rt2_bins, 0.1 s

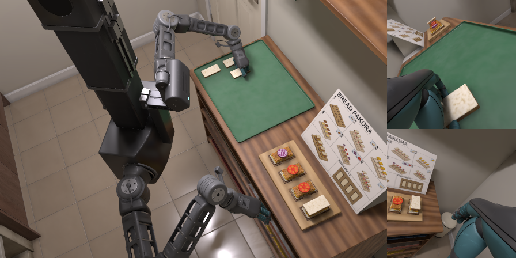R 451 -251 1134, 0 0 -100, 100 0 0, 96, tips 15 -12 123, 21 106 124, 4 106 125, -13 107 122. L 280 613 802, 0 1 -100, -60 80 1, 29, tips 16 -16 107, 16 -78 108, 6 -44 74, -10 -40 66. Base. Camera 541 -691 2404, -23 49 -84, 97 21 -14

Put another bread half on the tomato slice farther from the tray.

0 128 128 128 128 128 128 0 128 128 128 128 128 128 128 128 128 128 128 128 128 128 128 128 128 128 217 127 127 128 128 129 128 128 128 127 128 128 127 128 128 128
